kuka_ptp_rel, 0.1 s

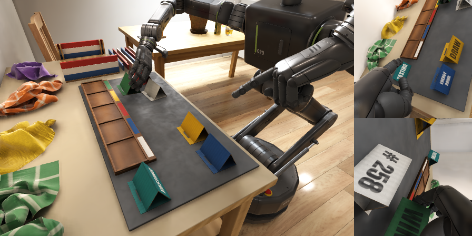R joints 121 61 -120 108 95 -17 -62, 603 -210 808, 72 -2 -70, 2 100 -1, 87, tips 15 -3 124, 21 102 126, 4 98 125, -12 95 122, -28 96 106. L joints 85 71 -37 109 97 -93 -3, 464 330 950, -6 6 -100, -76 64 8, 0, tips 26 -83 87, 27 -144 97, 5 -40 64, -10 -38 58, -21 -38 54. Torso joints 136. Base. Camera 812 517 1162, -40 -71 -58, -88 48 2

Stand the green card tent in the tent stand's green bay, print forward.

R: PTP_REL {A1 -2.49, A2 2.18, A3 3.02, A4 -2.27, A5 6.10, A6 -2.46, A7 -8.27}
R: GRIP(72.3)
L: PTP_REL {A1 -0.11, A2 0.04, A3 -0.03, A4 0.02, A5 -0.02, A6 0.10, A7 -0.04}
